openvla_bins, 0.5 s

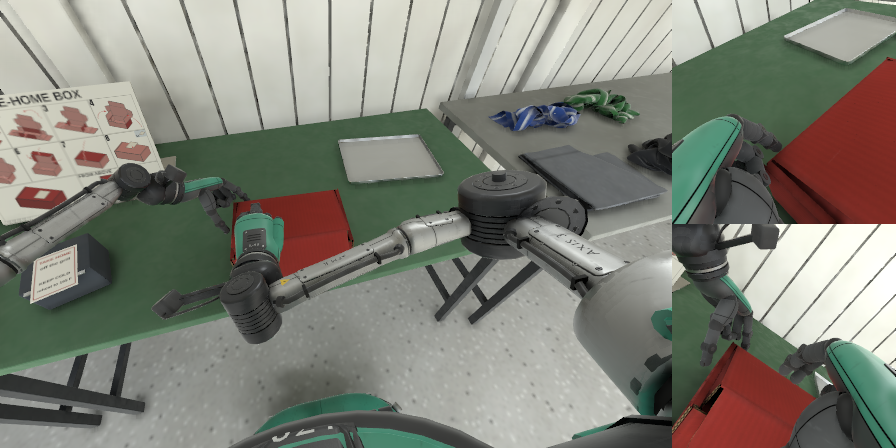R -151 36 504, -12 21 97, -17 -97 18, 77, tips 15 1 125, 24 93 126, 6 93 125, -10 40 66, -21 39 59. L -248 -27 649, 47 66 59, -26 74 -62, 61, tips 15 5 124, 15 -98 125, 6 -43 74, -10 -40 66, -21 -39 60. Base. Head -11 46. Camera 561, 2 -64 -77

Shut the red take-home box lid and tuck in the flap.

135 150 113 178 122 135 237 128 123 128 128 133 128 128 133 128 128 128 128 128 128 128 128 128 128 128 128 128 161 128 128 128 128 128 128 128 128 128 128 128 128 128 128 128 128 128 128 128 128
